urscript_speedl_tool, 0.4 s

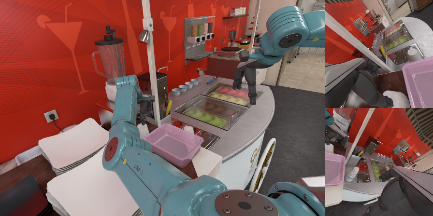R 244 247 522, 0 100 0, -4 0 100, 96, tips 15 -12 123, 21 106 124, 4 106 125. L -104 414 688, -1 100 1, -18 1 -98, 75, tips 15 -2 125, 21 -92 125, 4 -92 125. Camera 521, -3 48 88, 100 7 0

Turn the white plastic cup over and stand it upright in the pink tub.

speedl(in_tool([0.000, 0.000, 0.000, 0.00, 0.00, 0.00]), a=5) # right
rq_move(0) # right
set_thumb([0.000, 0.000, 0.000]) # right
set_index([0.000, 0.000, 0.000]) # right
set_middle([0.000, 0.000, 0.000]) # right
speedl(in_tool([-0.018, 0.039, 0.012, 0.00, 0.00, 0.44]), a=5) # left
rq_move(56) # left
set_thumb([0.000, 0.000, 0.000]) # left
set_index([0.000, 0.000, 0.000]) # left
set_middle([0.000, 0.000, 0.000]) # left
